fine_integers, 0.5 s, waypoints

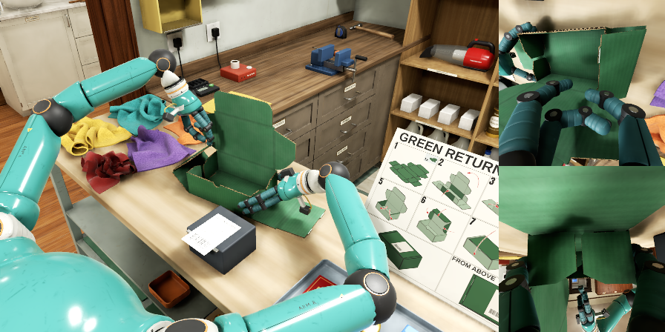R 620 -62 902, 4 85 -53, -100 4 -1, 126, tips 0 -83 141, 12 75 145, -12 82 142. L 640 124 1006, 14 -40 -91, 14 92 -38, 0, tips 0 13 139, 12 -22 147, -12 22 97. Base. Camera -128 -489 1555, 71 44 -55, 51 -86 -2
62036,-6237,90152,-15671,16295,8634,12610,0,-8307,14062,1152,7498,14514,-1152,8161,14235,63979,12421,100603,1671,29103,-5917,0,0,1294,13852,1152,-2153,14668,-1152,2163,9713,0,0,0

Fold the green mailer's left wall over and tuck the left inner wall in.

62045,-6224,90105,-15676,16300,8626,12610,0,-8056,14178,1152,7063,14699,-1151,8015,14325,62698,18266,97914,-5271,26774,-11781,0,0,1288,13907,1152,-2176,14661,-1151,2132,9742,0,0,-1
